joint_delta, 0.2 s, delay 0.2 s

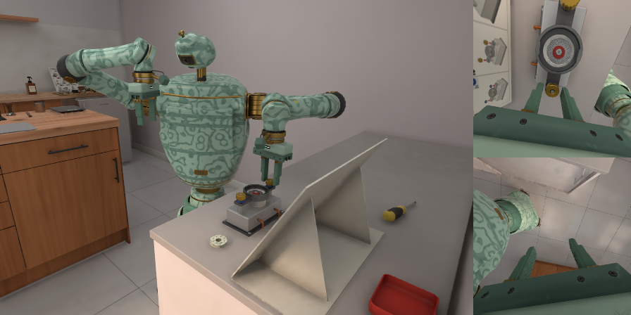R joints 135 38 -87 117 -98 121 141, 386 -131 249, -1 0 -100, 99 -17 -1, 65. L joints 118 57 -99 108 134 -110 45, 499 287 105, 0 -1 -100, -64 -77 0, 34. Torso joints 225. Base. Camera 1313 250 447, -94 -8 -32, -9 100 2

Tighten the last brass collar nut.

L527496464500498523703466 B500500500
